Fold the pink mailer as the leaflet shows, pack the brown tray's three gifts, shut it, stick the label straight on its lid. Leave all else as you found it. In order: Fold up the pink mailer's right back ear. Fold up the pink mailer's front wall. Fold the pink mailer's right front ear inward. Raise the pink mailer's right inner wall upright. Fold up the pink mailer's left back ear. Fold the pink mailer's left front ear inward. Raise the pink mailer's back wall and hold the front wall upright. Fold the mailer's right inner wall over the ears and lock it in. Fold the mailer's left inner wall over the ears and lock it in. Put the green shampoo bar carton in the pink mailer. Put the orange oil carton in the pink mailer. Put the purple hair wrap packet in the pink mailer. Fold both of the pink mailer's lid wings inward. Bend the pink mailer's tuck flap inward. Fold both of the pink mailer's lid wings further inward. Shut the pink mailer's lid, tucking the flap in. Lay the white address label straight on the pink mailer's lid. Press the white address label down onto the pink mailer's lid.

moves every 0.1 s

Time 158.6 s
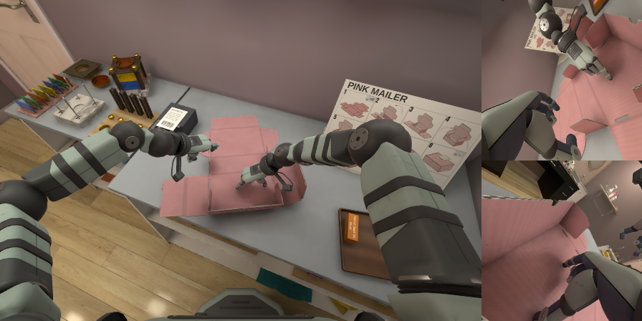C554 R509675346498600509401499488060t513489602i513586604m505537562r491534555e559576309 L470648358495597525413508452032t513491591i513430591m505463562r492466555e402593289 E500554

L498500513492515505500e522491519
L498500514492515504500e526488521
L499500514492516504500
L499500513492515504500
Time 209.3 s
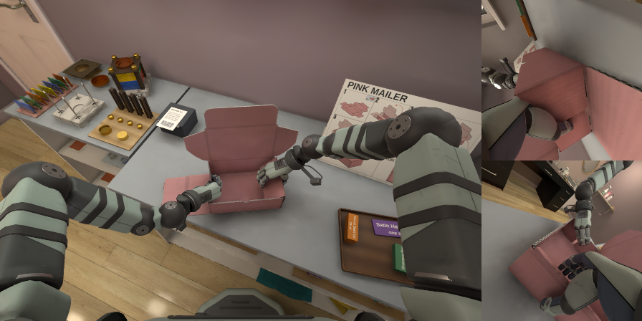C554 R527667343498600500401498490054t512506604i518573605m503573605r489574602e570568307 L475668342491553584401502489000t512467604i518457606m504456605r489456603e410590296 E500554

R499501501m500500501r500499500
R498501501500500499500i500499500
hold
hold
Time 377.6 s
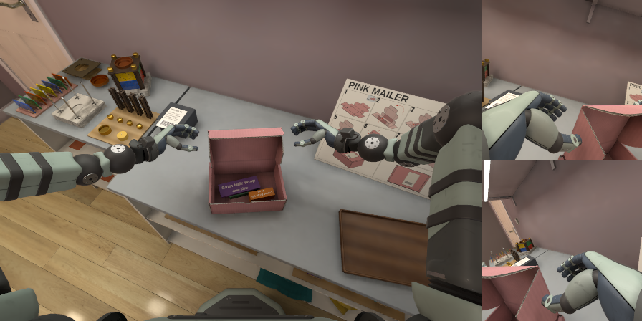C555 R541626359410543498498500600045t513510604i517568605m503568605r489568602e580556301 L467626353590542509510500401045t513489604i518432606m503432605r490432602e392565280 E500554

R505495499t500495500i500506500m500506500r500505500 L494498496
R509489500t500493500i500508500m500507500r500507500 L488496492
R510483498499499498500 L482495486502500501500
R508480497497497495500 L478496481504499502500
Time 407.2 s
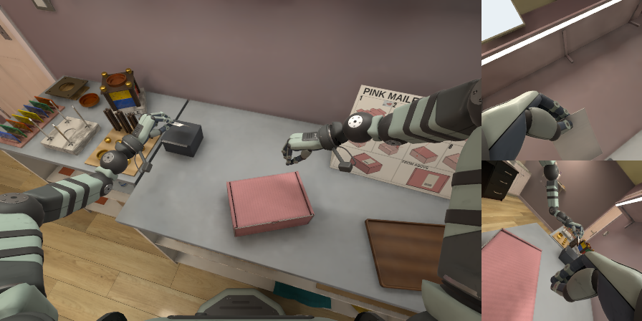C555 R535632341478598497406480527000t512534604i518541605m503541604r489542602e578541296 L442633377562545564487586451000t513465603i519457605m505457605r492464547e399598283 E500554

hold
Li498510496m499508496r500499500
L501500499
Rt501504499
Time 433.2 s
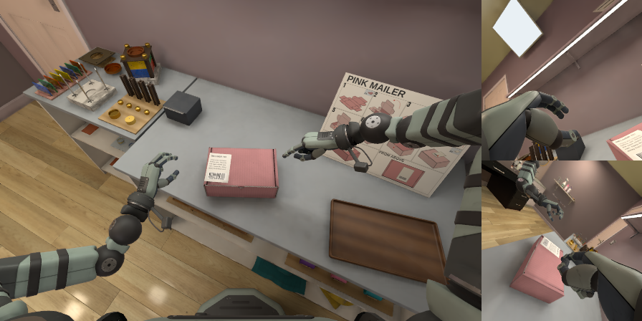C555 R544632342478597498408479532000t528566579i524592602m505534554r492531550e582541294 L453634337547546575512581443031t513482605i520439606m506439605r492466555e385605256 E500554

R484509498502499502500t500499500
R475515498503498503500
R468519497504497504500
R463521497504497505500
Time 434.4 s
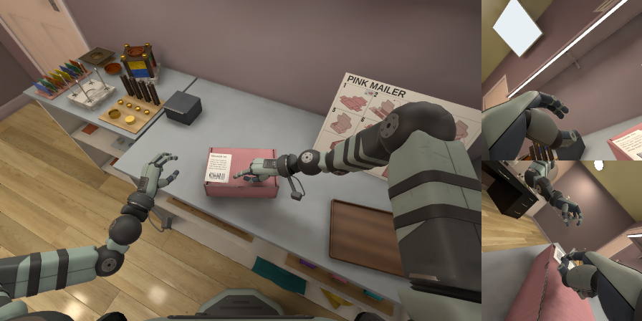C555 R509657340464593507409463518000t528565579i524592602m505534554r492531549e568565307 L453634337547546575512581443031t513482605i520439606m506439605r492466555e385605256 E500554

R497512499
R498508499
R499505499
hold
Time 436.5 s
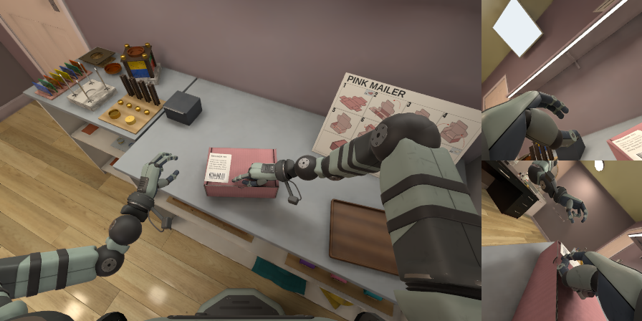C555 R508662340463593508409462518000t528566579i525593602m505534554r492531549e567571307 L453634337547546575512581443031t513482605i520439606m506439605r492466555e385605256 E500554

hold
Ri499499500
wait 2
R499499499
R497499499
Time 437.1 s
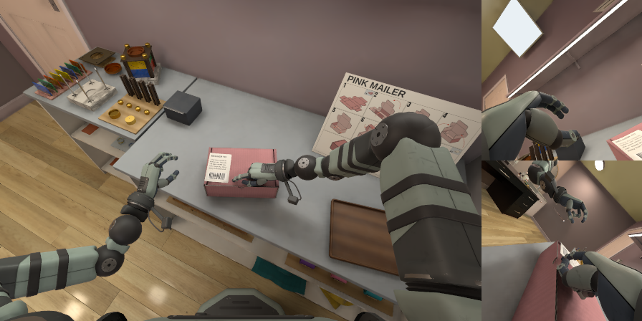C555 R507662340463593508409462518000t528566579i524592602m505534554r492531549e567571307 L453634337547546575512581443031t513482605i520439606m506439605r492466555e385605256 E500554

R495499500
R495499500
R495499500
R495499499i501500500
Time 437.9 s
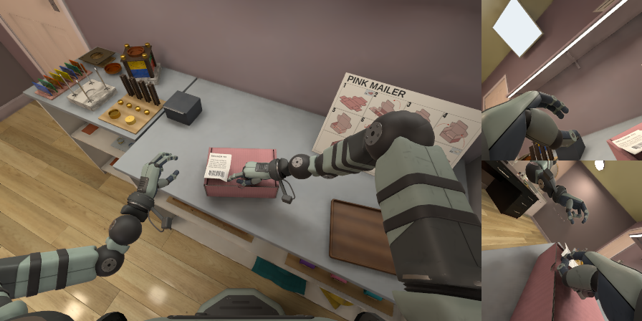C555 R503661340463593508409462518000t528566579i525592602m505534554r492531549e564571308 L453634337547546575512581443031t513482605i520439606m506439605r492466555e385605256 E500554

R499498499
R500499499
hold
hold
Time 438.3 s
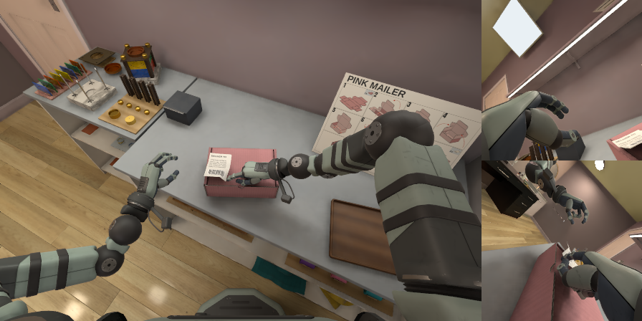C555 R503661340463593508409462518000t528566579i525593602m505534554r492531549e564570308 L453634337547546575512581443031t513482605i520439606m506439605r492466555e385605256 E500554

hold
L508503497501501501500t500497500i500503500m500503501
L516508494502502503500t500496499m500501500
L526514491503504505500t501489498i499506499m500504499r500500499
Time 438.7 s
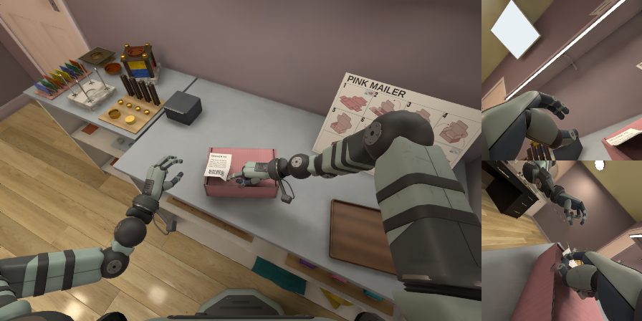C555 R503661340463593508409462518000t528566579i524593602m505534554r492531549e564570308 L457637335547546575508582444026t513479604i520442606m506441605r492466555e386607257 E500554

L533517489505505506500t500499500i500501500m500501500r500500501
L535518490505505506500m500501500
L534519491504504505500r500500501
L529517498503503503500
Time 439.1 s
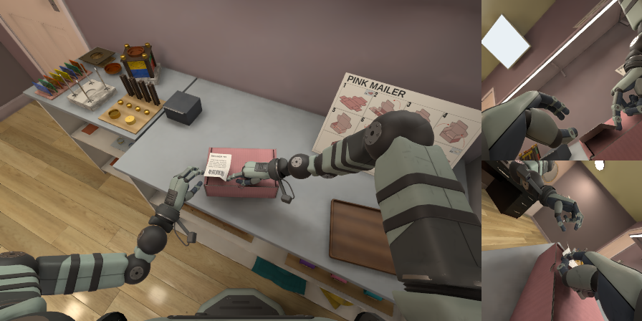C555 R503661340463593508409462518000t528566579i525593602m505534554r492531549e564570308 L471645332549545575498586449024t513479605i520442605m506442605r492466556e394616262 E500554

L524516504502502502500
L518513509e517514506
L514510511
L509506511
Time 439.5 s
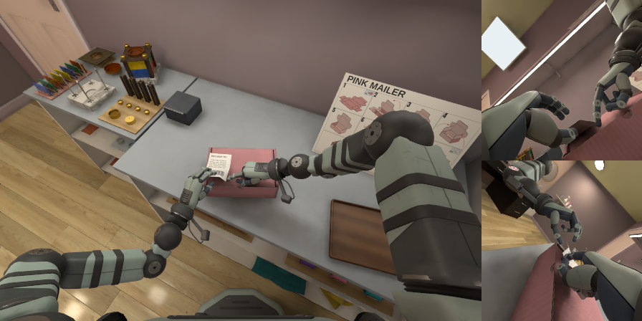C555 R503661340463593508409462518000t528566579i524593602m505534554r492531549e564571308 L478651336549545575497587450025t513479605i520442605m506442605r492466556e402622265 E500554

L506503511
L505502511
L504501510
L503500507
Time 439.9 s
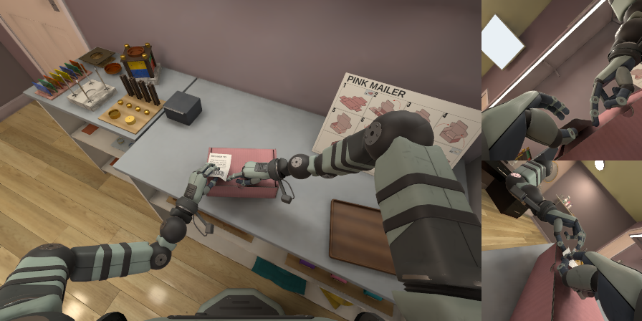C555 R503661340463593508409462518000t528566579i524593602m505534554r492531549e564571307 L480652341549545575497587450025t513479605i520442605m506442605r492466556e405623267 E500554

L502499504
L501499501
hold
hold
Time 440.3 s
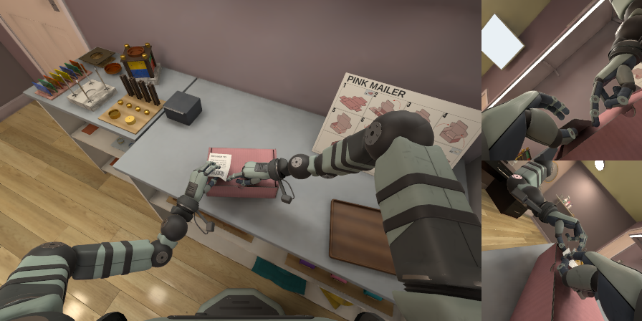C555 R503661340463593508409462518000t528566579i524593602m505534554r492531549e564571308 L481652342549545575497587450025t513479605i520442605m506442605r492466556e405623268 E500554

L500500499t500495500i500504500m500503500
Lt500494500i500506500m500505500
L500500498t500494500
L500500497t500495500i500506500m500505500
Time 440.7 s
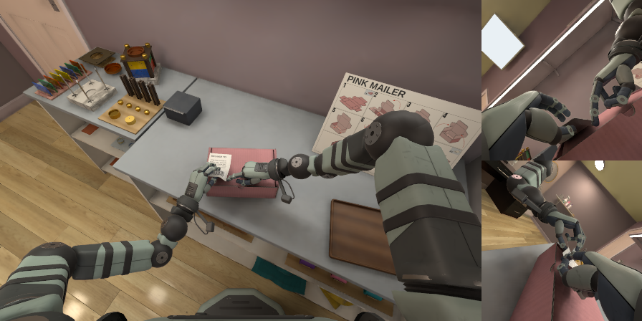C555 R503661340463593508409462518000t528566579i524593602m505534554r492531549e564571307 L480652342549545575497587450014t513474605i520448606m506446605r492466556e405624268 E500554

Lt500495500i500506500m500505500
L500500498t500495500i500506500m500505500
L500501498t500495500i500506500m500505500
Lt500495500i500506500m500505500
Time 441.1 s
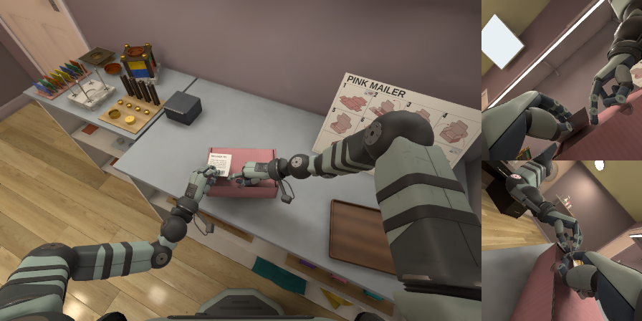C555 R503661340463593508409462518000t528566579i524593602m505534554r492531549e564571307 L480652341549545575497587450002t513468605i520454606m506452605r492466556e405624268 E500554

L501500498t500494500m500505500
L501500498m500505500
Lt500492497i498505498m499502498r500500499
Lt502485493i497509496m499505496r500500497
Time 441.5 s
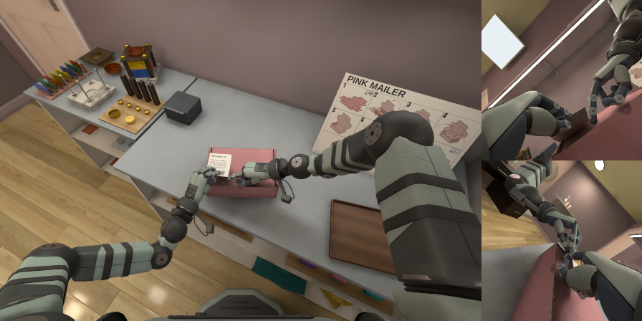C555 R503661340463593508409462518000t528566579i524593602m505534554r492531549e564571308 L480653341549545575497587450000t512466605i520456606m505455605r492466555e405624268 E500554

Lt502479490i496511495m499507495
Lt503480491
Li497511495m499508496r500500498
Li498512495r500500498
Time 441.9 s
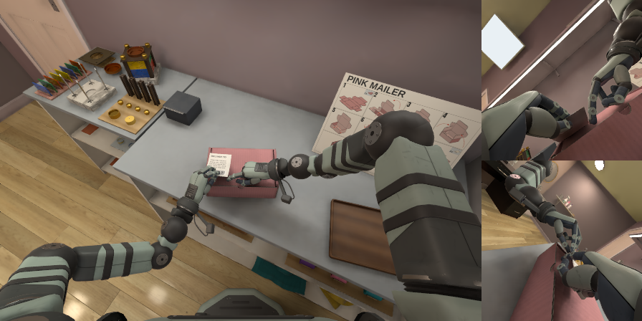C555 R503661340463593508409462518000t528566579i524593602m505534554r492531549e564571307 L480653341549545575497587450000t512465604i519457606m505456604r492466552e405624268 E500554

Lr500500498
Lr500500498
L499499498r500500498
hold
Lt503481492r500499498
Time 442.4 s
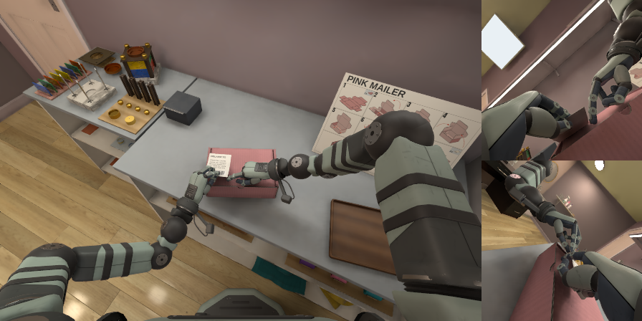C555 R503661340463593508409462518000t528566579i524593602m505534554r492531549e564570307 L480653341549545575497587450000t512465604i519457606m504456604r492466549e405624268 E500554

hold
hold
R503498499 L500497500
R508497499 L500494501t502481492m501507497r500499499
R515494500 L500490502
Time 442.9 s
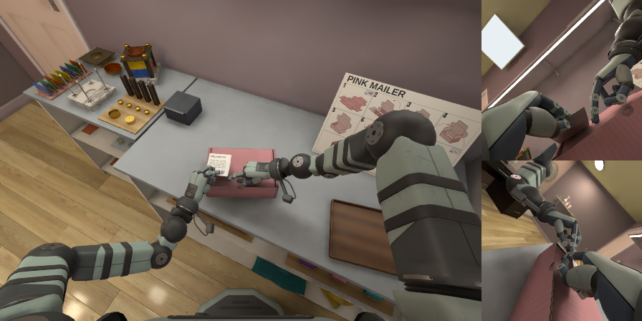C555 R504661340463593508409462518000t528566579i524593602m505534554r492531549e565570307 L480652341549545575497587450000t512465604i519457606m504456604r492465548e405623268 E500554

R522492502 L500488503
R528488504 L500487504
R531485505 L501487505
R527486505 L501489504
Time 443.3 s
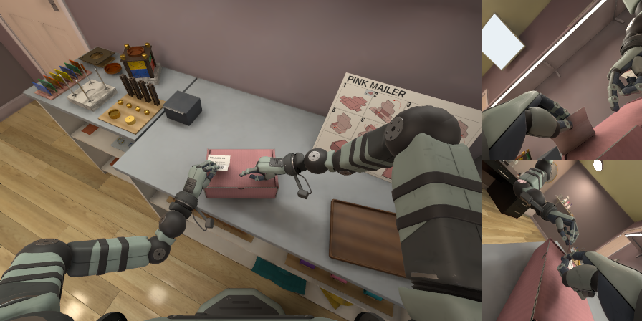C555 R515656342463593508409462518000t528566579i524593602m505534554r492531549e571566306 L480647343549545575497587450000t512465604i519457606m506457604r492464547e404621269 E500554

R519490503 L501492502
R510495501 L500495501
hold
hold
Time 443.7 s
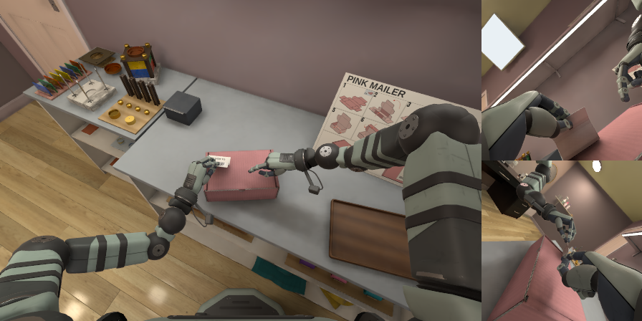C555 R520654344463593508409462518000t528566579i524593602m505534554r492531549e574565305 L480645345549545575497587450000t512465604i519457606m506457605r492464547e403620270 E500554

hold
hold
hold
L501500499
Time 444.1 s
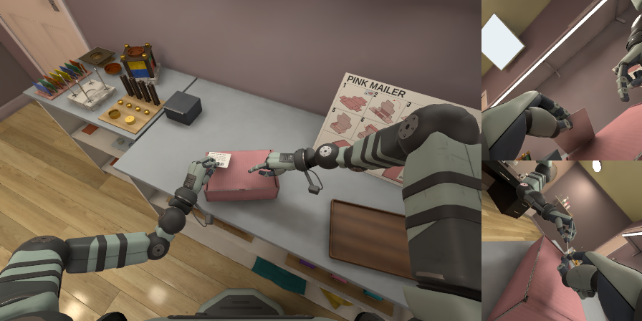C555 R520654344463593508409462518000t528566579i524593602m505534554r492531549e574565305 L480645345549545575496587450000t512465604i519457606m506457605r492464547e403620270 E500554

R499499499 Li498510496m498507496r500499499
hold
hold
hold
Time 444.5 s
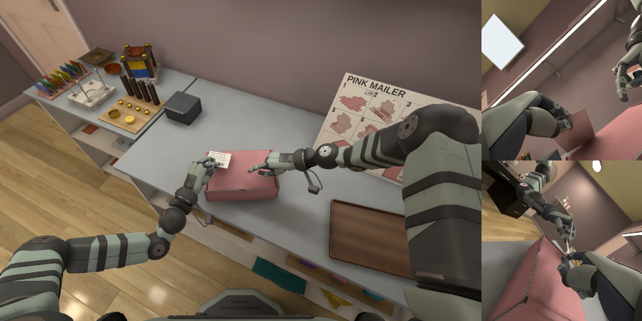C555 R520654344463593508409462518000t528566579i524593602m505534554r492531549e574565305 L480645345549545575496587450000t512465604i521458606m505456605r492463547e403620270 E500554

R501502502500498500500
R502506505500497500500
R503510508499495500500
R504512510500494500500
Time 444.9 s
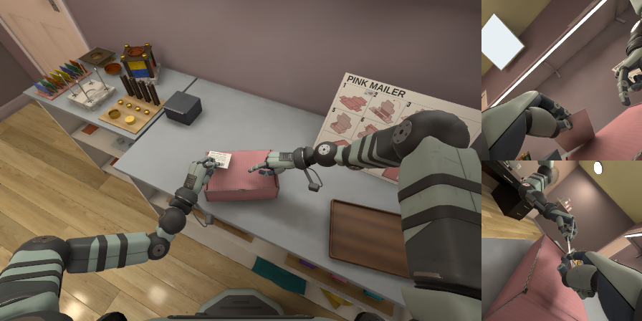C555 R521656346463593506408463514000t528566579i524593602m505534554r492531549e574570306 L480645345549545575497587450000t512465604i521458606m505456605r492463547e403620270 E500554

R503512508500496500500
R503511505500498500500
R502508502500499500500
R501505500
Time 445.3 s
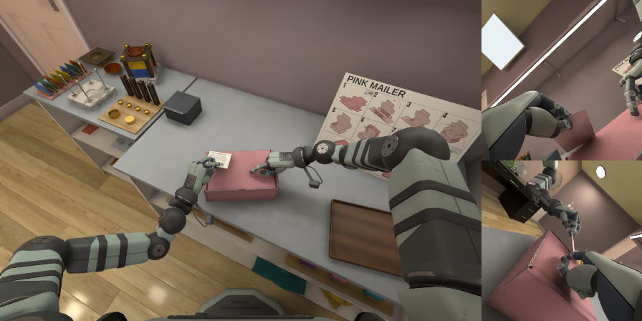C555 R522661349463593504408463510000t528566579i524593602m505534554r492531549e574578305 L480645345549545575496587450000t512465604i521458606m505456605r492463547e403620270 E500554

hold
hold
hold
R500500499
R500502499i499499500
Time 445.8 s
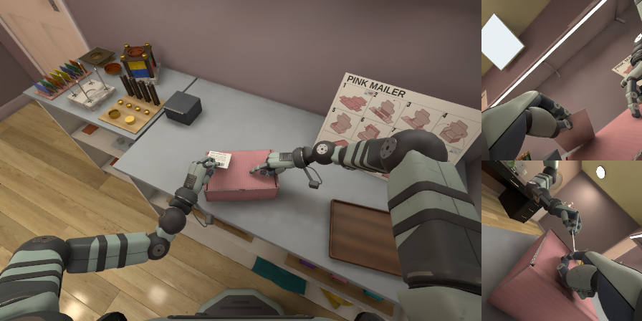C555 R522662349463593504408462510000t528566579i525593602m505534554r492531549e574579305 L480645345549545575496587450000t512465604i521458606m505456605r492463547e403620270 E500554

R500503498
R500503498
hold
R500503499i500497501
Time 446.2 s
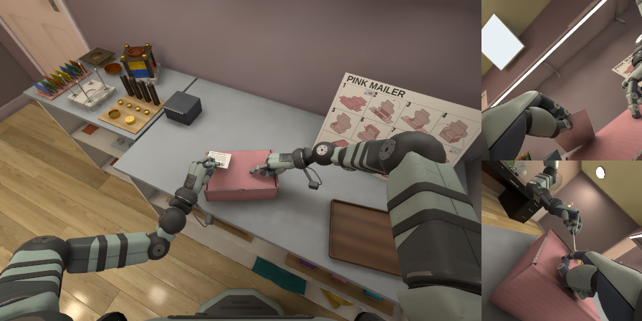C555 R522662349462593504408462510000t528566579i524594601m505534554r492531549e574580306 L480645345549545575496587450000t512465604i521458606m505456605r492463547e403620270 E500554

hold
Rt499499501
Rt499499502
Ri500496502
hold
L500498500
R500503499t500498502i500494502 L500496501
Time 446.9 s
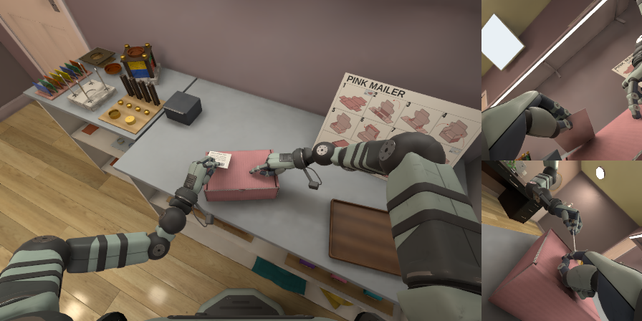C555 R522662349462592504408462510000t527566579i524594601m505534554r492531549e574580306 L480645345549545575496587450000t512465604i521458606m505456605r492463547e403620271 E500554

L500493503
L500490504
Ri500494503 L500488505
Rt499498502 L501487505
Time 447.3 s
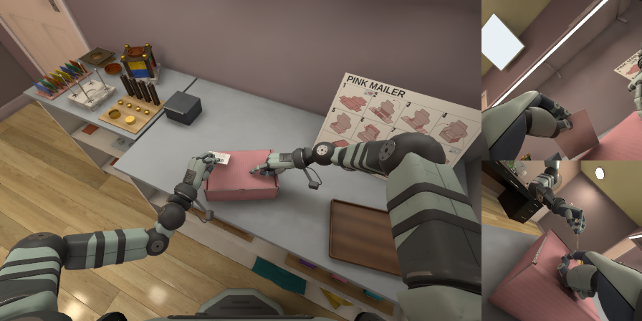C555 R522662349462592504408462510000t528566579i524594601m505534554r492531549e574581306 L480641347549545575496587450000t512465604i521458606m505456605r492463547e402618272 E500554

L502486505
Ri500493502 L502485504e498496502
L502486503
Rt500498502 L502489501
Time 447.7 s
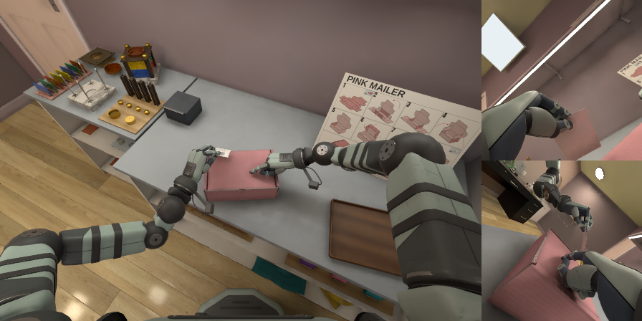C555 R522662349462592504408461510000t527566579i525593602m505534554r492531549e574581306 L481635349549545575497587450000t512465604i521458606m505456605r492463547e401616273 E500554

L502492500
hold
Ri499494502
hold
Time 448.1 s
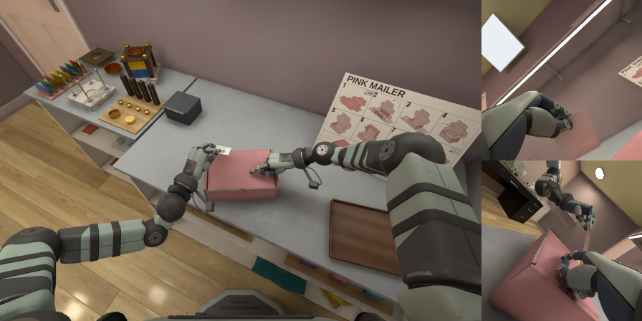C555 R522662349462592504408461510000t527566579i525593602m505534554r492531549e574581306 L482633349549545575496587450000t512465604i521458606m505456605r492463547e401615273 E500554

Ri499493502
R501501499
R503498499
R505492500
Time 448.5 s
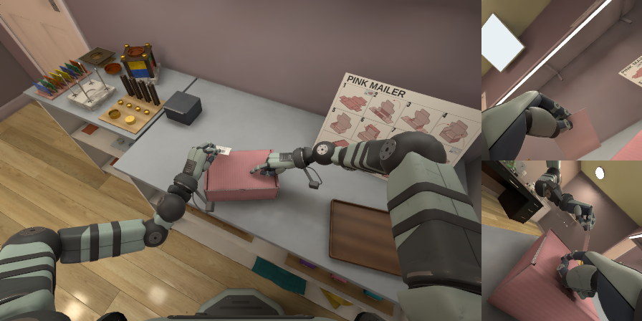C555 R522662349462592504408462510000t527564580i524592602m505534554r492531549e574580305 L482633349549545575496587450000t512465604i521458606m505456605r492463547e401615273 E500554

R509484501499501498500t500501500
R510477504498503496500t500501499i500498501 L502499498
R511472509496505494500i500504499 L504499498499499500500
R510470513495506492500t500501499i500505498 L508499498499497499500
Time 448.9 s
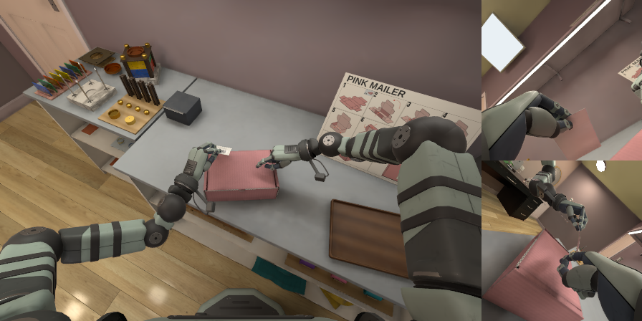C555 R526654351467594502407467515000t527565580i524588603m505534554r492531549e575570305 L482634349549545575497586450000t512465604i521458606m505456605r492463547e401615273 E500554

R510471515494507492500 L514499498498495498500
R508476513495507493500i500502499 L521499497497494497500
R507483510496505494500 L526497497497492497500
R504489505498503496500 L527497497497492497500t503482492i496511495m500508495
